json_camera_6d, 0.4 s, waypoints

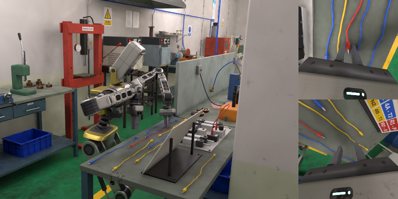R -80 156 1635, -2 100 -5, 46 -3 -89, 38. L 133 190 2128, 1 99 -11, -85 6 53, 20. Base. Camera 672, 4 -97 -22
{"right": {"position": [-0.080, 0.156, 1.635], "rotation": [0.889, 0.037, 0.456, 0.457, -0.034, -0.889], "gripper": 0.038}, "left": {"position": [0.133, 0.190, 2.128], "rotation": [-0.532, -0.090, -0.842, -0.847, 0.063, 0.529], "gripper": 0.020}, "base": [0.000, 0.000, 0.000]}

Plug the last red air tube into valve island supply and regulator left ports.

{"right": {"position": [-0.078, 0.164, 1.681], "rotation": [0.754, 0.249, 0.607, 0.629, -0.009, -0.777], "gripper": 0.038}, "left": {"position": [0.133, 0.185, 2.129], "rotation": [-0.531, -0.090, -0.842, -0.847, 0.063, 0.528], "gripper": 0.020}, "base": [0.000, 0.000, 0.000]}
